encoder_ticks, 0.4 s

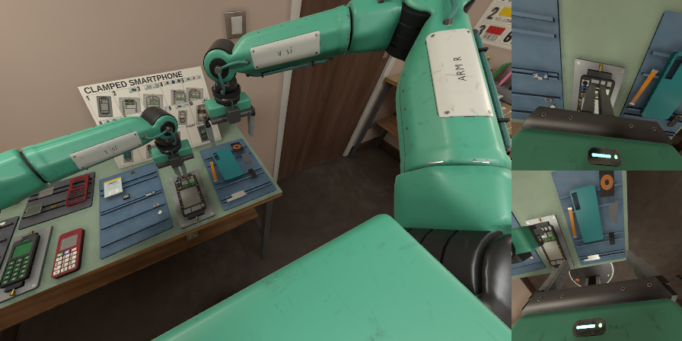R joints 120 36 -118 105 -69 77 -119, 566 -173 197, 0 -1 -100, -1 -100 1, 110. L joints 87 15 -95 82 -92 84 -113, 626 5 53, -1 0 -100, 0 -100 0, 8. Torso joints 590. Base. Camera 127 -36 559, 59 -29 -75, -44 -90 0
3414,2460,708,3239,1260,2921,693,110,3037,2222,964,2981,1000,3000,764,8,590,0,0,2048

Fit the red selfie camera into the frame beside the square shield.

3414,2460,708,3239,1260,2920,693,110,3026,2195,959,2943,990,2987,748,5,591,0,0,2048
